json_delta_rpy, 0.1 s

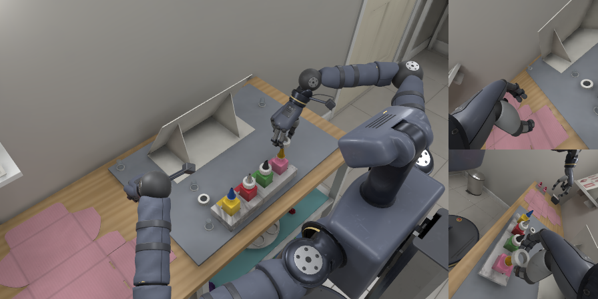R 432 -153 1056, 0 -1 -100, -1 100 -1, 33, tips 15 23 124, 24 71 125, 7 71 125, -10 43 56, -22 42 51. L 493 349 1113, 1 0 -100, -100 10 -1, 48, tips 15 -15 125, 24 -78 126, 6 -78 125, -10 -41 66, -21 -39 59. Base. Camera -85 600 1985, 50 -45 -74, -67 -74 1

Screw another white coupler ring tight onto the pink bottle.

{"right": {"position": {"x": -0.4, "y": 2.0, "z": -1.5}, "rotation": {"roll": 0.5, "pitch": 0.0, "yaw": 1.3}, "grip": 0.19}, "left": {"grip": 0.49}}
